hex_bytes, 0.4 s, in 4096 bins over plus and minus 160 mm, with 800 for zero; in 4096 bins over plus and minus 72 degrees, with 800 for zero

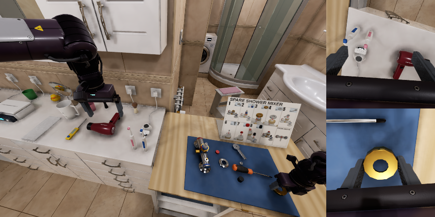R 568 685 181, 0 100 0, 99 0 -17, 55. L -228 332 346, 0 100 0, -100 0 0, 110. Base. Camera 733, 0 66 75, 100 0 0

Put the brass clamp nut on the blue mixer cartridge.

9A03F05CD7FE8044D99837FE804802800800800000800800800
